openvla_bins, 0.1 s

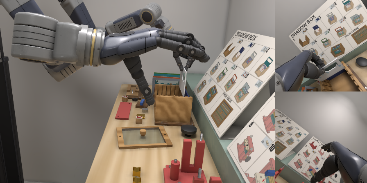R 64 -25 444, 68 67 31, 72 -68 -14, 96, tips 15 -12 123, 21 106 124, 4 106 125, -13 107 122, -28 104 102. L 176 -92 943, 8 96 28, -100 6 7, 0, tips 14 -40 124, 23 -54 126, 6 -54 125, -10 -43 56, -22 -42 51. Base. Camera 406, 3 -95 -31

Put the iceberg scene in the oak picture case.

128 128 128 128 128 128 255 128 128 128 128 128 128 128 128 128 128 128 128 128 128 128 128 131 129 128 128 128 0 128 128 128 128 128 128 128 128 128 128 128 128 128 128 128 128 128 128
